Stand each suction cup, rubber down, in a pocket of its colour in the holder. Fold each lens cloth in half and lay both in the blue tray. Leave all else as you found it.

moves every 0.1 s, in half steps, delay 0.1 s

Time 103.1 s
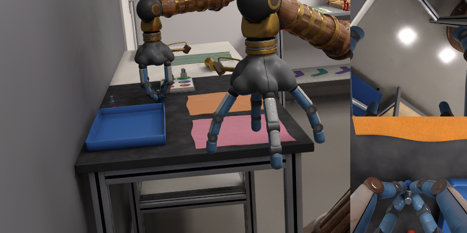C516 R477601672500600500431500427014t500483678i516500678m500516678r483500678e563524731 L538591501500600500498500600195t500610679i610500679m500390679r390500679e616553562

R524450560e523496548
R532466581e536500555
R535484593e546506554
R537494597e552508550
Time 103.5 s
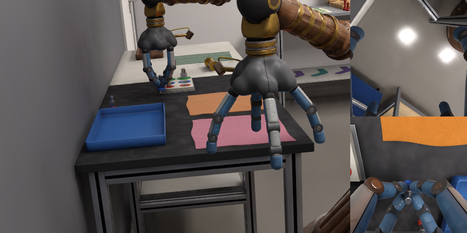C516 R482592686499600500431500427014t500483678i516500678m500516678r483500678e572525743 L538591501500600500498500600195t500610679i610500679m500390679r390500679e616553562

R537498597e553508548
R537500595e553506544
R537500595e551504542
R537498597e551500540
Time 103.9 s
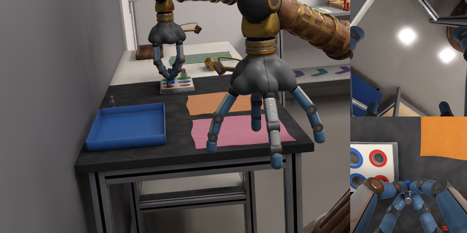C516 R489592707499600500432499427014t500483678i516500678m500516678r483500678e586527754 L538591501500600500498500600195t500610679i610500679m500390679r390500679e616553562

R537500595m499487493e549498538
R535504593e548496534
R534508585e542496529
R524516560
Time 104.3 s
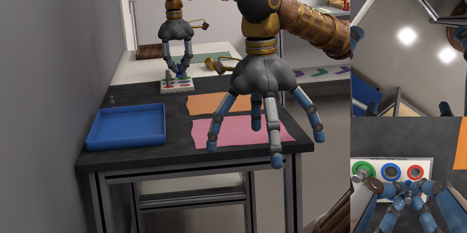C516 R497593728499600500431500427014t500483678i516500678m500516678r483500678e598527761 L538590502500600500498500600195t500610679i610500679m500390679r390500679e616553562

R514522531
R505514510
hold
R502498498
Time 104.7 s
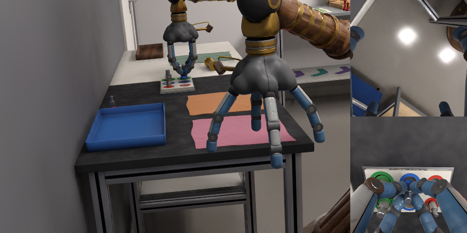C516 R499597735500600500432500427014t500483678i516500678m500516678r483500678e600527762 L538590502500600500498500600195t500610679i610500679m500390679r390500679e616553562

hold
hold
hold
R502506498
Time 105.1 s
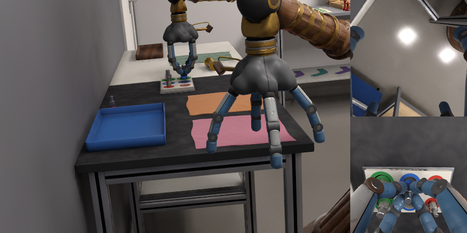C516 R500597735500600500431500427014t500483678i516500678m500516678r483500678e600527762 L538590502500600500498500600195t500610679i610500679m500390679r390500679e616553562

R502514496
R502516496
R502516498
R502518498
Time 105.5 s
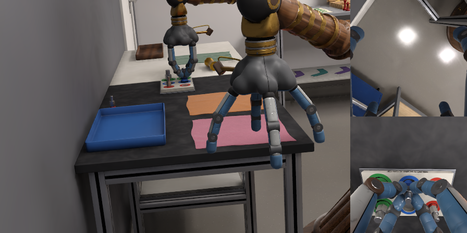C516 R500600734500600500431500427014t500483678i516500678m500516678r483500678e600528761 L538591502500600500498500600195t500610679i610500679m500390679r390500679e616553562

R502516498
R502508498r512501494
hold
hold
